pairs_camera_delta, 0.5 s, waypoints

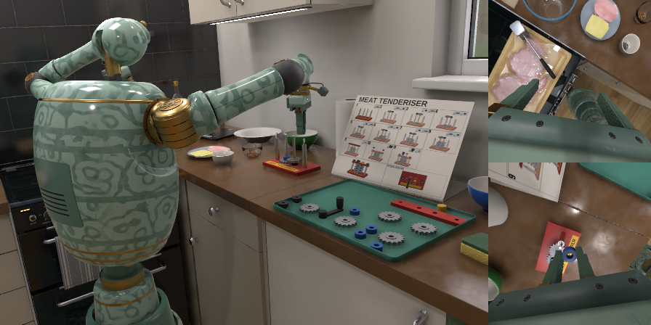R 196 -111 1405, 6 96 26, -38 26 -89, 24. L -440 -239 1543, 24 84 48, 78 12 -61, 110. Base. Camera 446, -6 -96 -27

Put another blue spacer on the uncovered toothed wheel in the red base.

R: position x=-20 y=-10 z=+62 rotation rx=+0.5 ry=-0.3 rz=-0.3 grip=-5 | L: position x=+0 y=+1 z=+0 rotation rx=-0.1 ry=+0.0 rz=+0.2 | base forward=+0 left=+0 turn_left=+0.0
